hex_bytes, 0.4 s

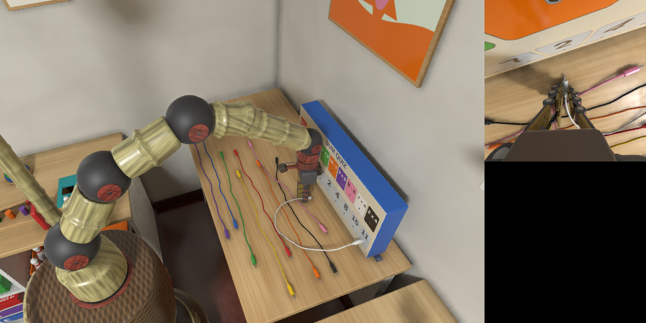R 172 970 734, 3 100 1, 7 1 -100, 11. Camera 989, -4 72 69, 100 6 0

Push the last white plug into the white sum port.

801801800800800800FFF
